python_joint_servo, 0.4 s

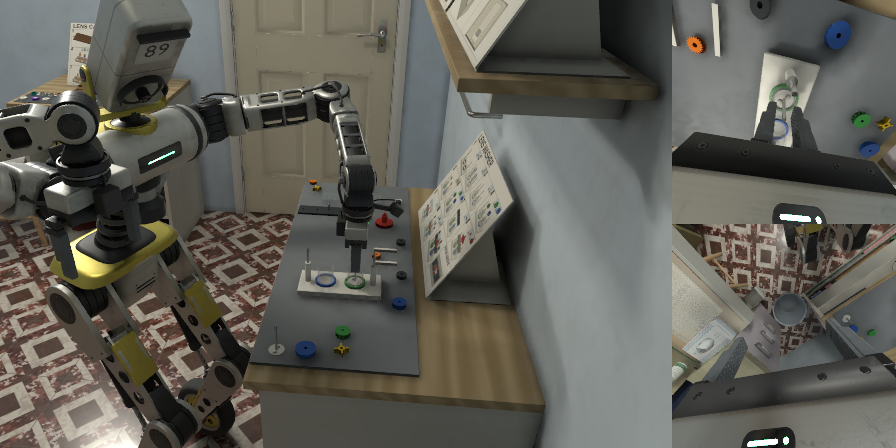R joints -3 115 36 124 -50 100 -133, 278 -292 1080, 0 0 -100, 0 100 0, 110. L joints 101 41 -113 97 -83 73 77, 466 196 840, 0 0 -100, 41 -91 0, 22. Torso joints 337. Base. Camera 922 -746 1539, -41 76 -50, 87 49 2
right.servo_j([-0.047, 2.013, 0.627, 2.167, -0.878, 1.739, -2.328])
right.gripper.move(0.110)
left.servo_j([1.766, 0.720, -1.975, 1.690, -1.454, 1.282, 1.342])
left.gripper.move(0.022)
torso.move(0.337)
base.move(0.000, 0.000, 0.000)

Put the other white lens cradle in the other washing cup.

left.servo_j([1.789, 0.726, -1.961, 1.696, -1.437, 1.310, 1.339])
